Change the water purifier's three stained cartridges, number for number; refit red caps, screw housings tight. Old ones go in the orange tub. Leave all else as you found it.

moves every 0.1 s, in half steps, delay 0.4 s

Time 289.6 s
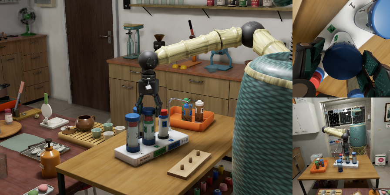C516 R501627637500600500402500520070e616548663

R498498498500398500500
R500500500500400500500
R500500500500400500500e505524507
R500500498500400500500
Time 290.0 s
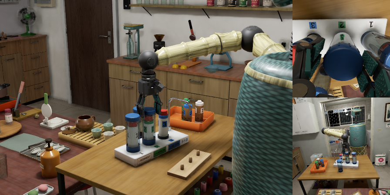C516 R501627637500600500416500446070e617553665

R500500498500430500500
R498500500500470500500
hold
R500500500500500500460
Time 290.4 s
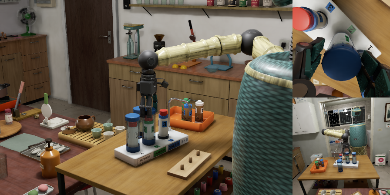C516 R501627637500600500477500403070e617557666

R500498498500502500460
R500498498500502500460
R500500500500500500490
R500500500500502500490
